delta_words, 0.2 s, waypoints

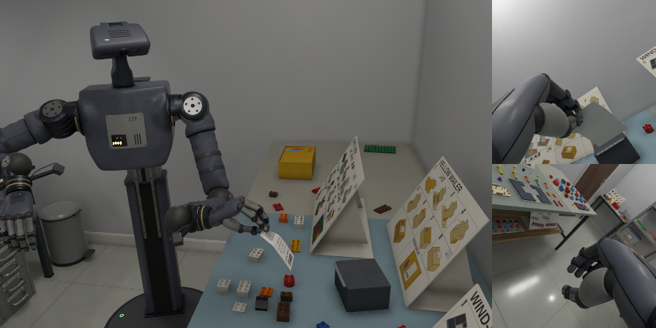R -572 525 883, 9 97 -23, 35 -24 -90, 21, tips 15 29 125, 21 65 125, 4 65 125, -12 66 122, -28 67 109. L 16 503 867, 85 50 -15, -50 86 9, 0, tips 16 -42 123, 21 -53 126, 3 -53 125, -12 -48 121, -27 -49 110. Base. Camera 726, -2 36 93, 100 5 0

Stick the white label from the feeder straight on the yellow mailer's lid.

R right 0 open 1t500500500i500500501m500500499r500500500l500501500 L left 53 up 11 near 1 cw 8t500490496i499509496m500503498r499500500l500500500 B500500500
